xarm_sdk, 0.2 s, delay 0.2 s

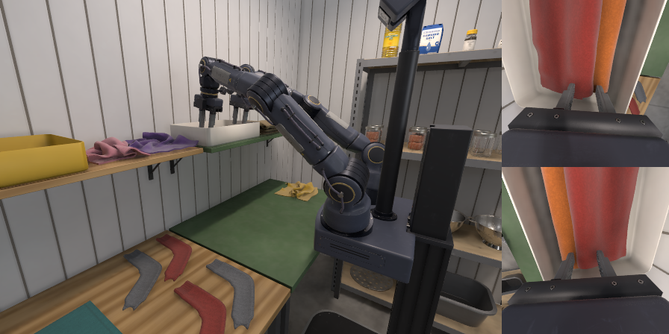R 612 6 485, 20 0 -98, 98 1 20, 43. L 606 226 481, 19 -1 -98, -98 0 -19, 40. Base. Camera -92 904 585, 56 -79 -27, -82 -58 1
right.set_servo_cartesian([612.4, 6.2, 485.1, 168.5, 0.3, 90.3])
right.set_gripper_position(330)
left.set_servo_cartesian([606.3, 226.1, 481.3, -169.3, -0.3, -90.1])
left.set_gripper_position(311)
base.move(0.0, 0.0, 0.0)

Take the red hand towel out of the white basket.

right.set_servo_cartesian([610.0, 2.9, 468.6, 168.3, 0.5, 90.3])
right.set_gripper_position(311)
left.set_servo_cartesian([604.5, 218.5, 466.1, -169.2, -0.4, -90.0])
base.move(0.2, 0.0, 0.0)
